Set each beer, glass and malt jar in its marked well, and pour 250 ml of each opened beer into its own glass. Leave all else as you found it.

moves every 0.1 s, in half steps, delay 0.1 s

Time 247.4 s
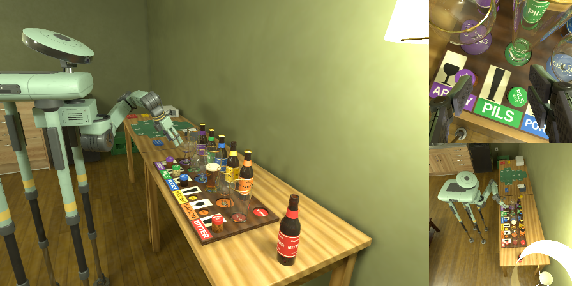C519 R445597564534588534571500430065e365560609

R479484607498494502500e396512495
R486492611500494502500e412520496
R496498610498494502500
R506500613498494502500
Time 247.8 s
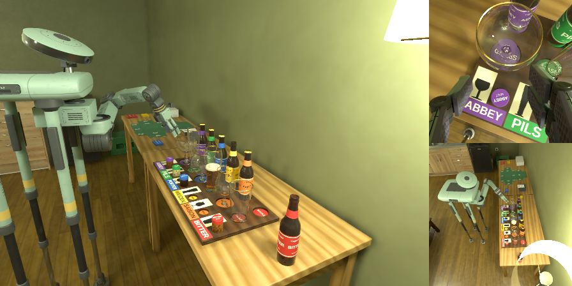C519 R442595586531589533574499433065e347565609

R516502613498494502500
R527504608500494502500
R537512601500494502500
R545522597500494502500
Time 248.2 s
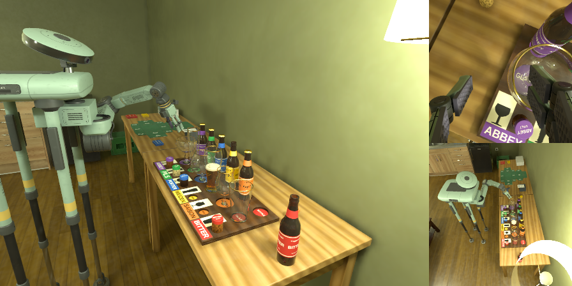C519 R447596609528590533577499436065e346569610

R548532590500494502500
R550538584500494502500
R553544580498494502500
R551546572
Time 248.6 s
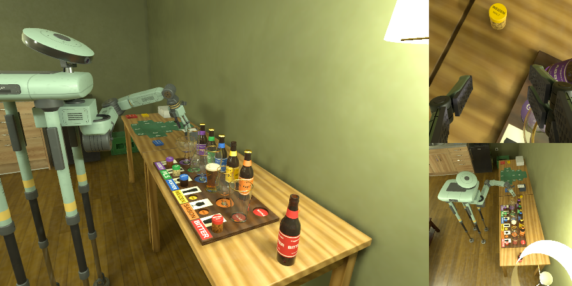C519 R457603627525591532579500439065e355573612

R550546566500496500500
R550544564500496500500
R548544559500496500500
R546544555500496500500
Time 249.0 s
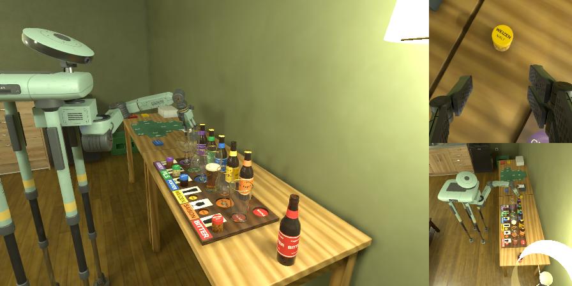C519 R466613641523592531581500441065e364577614

R544542553500496500500
R543538551498496500500
R537532543500496500500
R532526534
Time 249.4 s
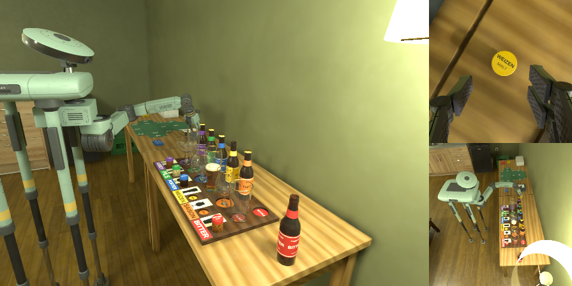C519 R473620651522593530582499443065e374580614

R521516517
R510506505500500500500
hold
hold
